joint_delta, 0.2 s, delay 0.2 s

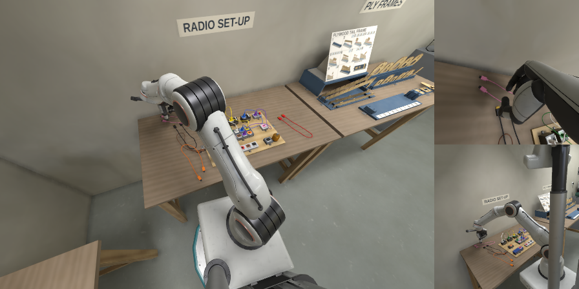R joints -26 38 81 -53 48 62, 755 258 73, 0 2 -100, 93 -36 -1, 8, tips 24 46 154, 25 88 157, 9 61 105, -14 57 94, -30 55 85. Torso joints 508. Base. Camera 13 140 714, 57 -15 -81, -25 -97 0

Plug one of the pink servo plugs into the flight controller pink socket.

R499562443489490517501t500501500i500500500m500500500r500500500l500500500 B500500500
